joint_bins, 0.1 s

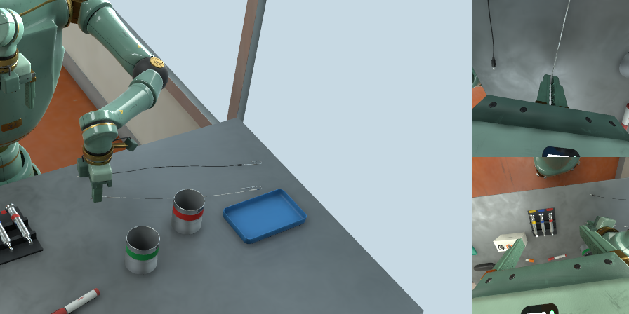R joints 139 36 -99 103 -98 120 -155, 434 -155 309, 0 0 -100, 0 100 0, 110. L joints 87 10 -77 79 115 -121 -5, 537 22 53, 1 1 -100, 93 -36 1, 5. Torso joints 271. Camera 1693 -767 1385, -52 56 -64, 64 76 14

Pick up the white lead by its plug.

128 128 128 128 128 128 128 255 137 128 129 131 134 125 133 0 128
